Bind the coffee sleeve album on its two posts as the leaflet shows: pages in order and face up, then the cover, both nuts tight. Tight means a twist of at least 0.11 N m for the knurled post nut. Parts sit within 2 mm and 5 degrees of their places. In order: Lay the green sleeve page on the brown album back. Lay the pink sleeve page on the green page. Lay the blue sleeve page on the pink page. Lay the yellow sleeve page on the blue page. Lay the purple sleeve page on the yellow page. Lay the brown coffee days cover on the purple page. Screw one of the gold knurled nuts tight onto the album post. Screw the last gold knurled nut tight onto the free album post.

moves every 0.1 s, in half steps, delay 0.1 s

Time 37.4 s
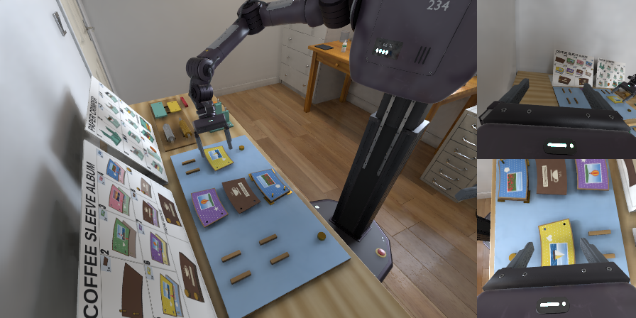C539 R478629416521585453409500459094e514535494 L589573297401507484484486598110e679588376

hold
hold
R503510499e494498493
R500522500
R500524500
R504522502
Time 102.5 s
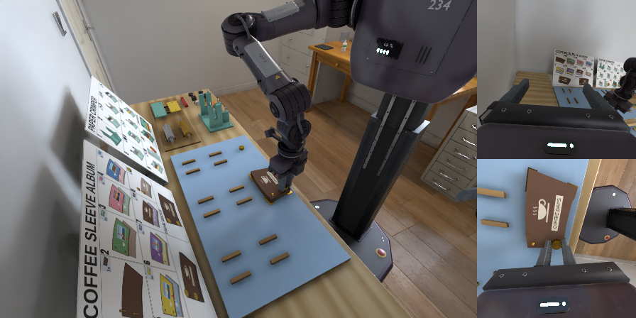C539 R533632375500600500587500550020e502537436 L590573297401507484484486598110e679589376

R502502501498576499500
R501502503498576499500
R501502503501572498500e501502498
R503502503501554498500e500488491
R503502503500536500500
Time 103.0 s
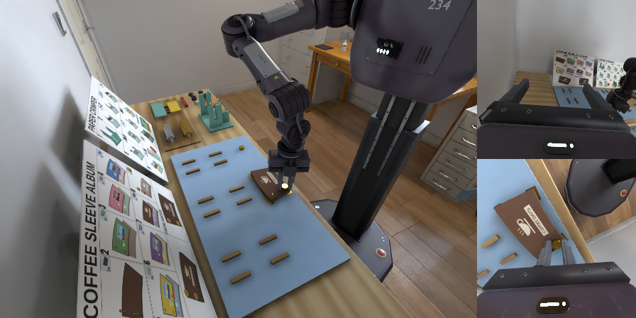C539 R533632375500600500599500490020e502537436 L590573297401507484484486598110e679588376

R503502503500528500500
R503502503500526500500
R503502503500526500500e502502496
R504502502500524500500
R502502501500516500500
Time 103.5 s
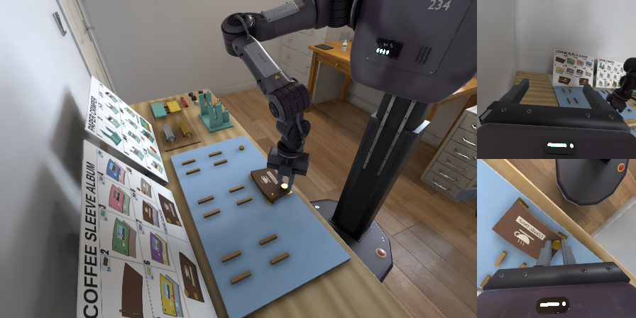C539 R533632375500600500592500461020e502537436 L590573297401507484484486598110e679588376

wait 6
R501498503500500500500
hold
hold
hold
R501500503500500500516
hold
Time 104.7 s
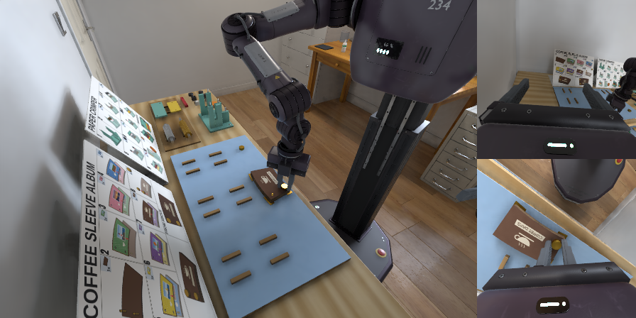C539 R533632375499600500590500456020e502537436 L590573297401507484484486598110e679588376

hold
hold
R500498500
hold
R502494501
